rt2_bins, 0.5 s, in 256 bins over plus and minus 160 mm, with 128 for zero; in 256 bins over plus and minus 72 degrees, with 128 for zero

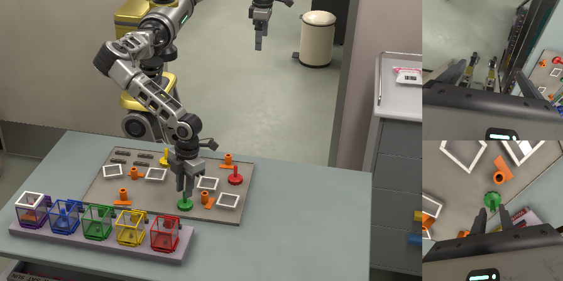R 283 -616 70, -6 -8 -99, 83 -55 0, 28. L 400 -53 307, 0 0 -100, 0 -100 0, 110. Base. Camera 676 -1867 1123, -20 80 -56, 97 24 0

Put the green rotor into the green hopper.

0 128 128 122 128 128 128 237 128 128 128 128 128 128 0 128 128 128
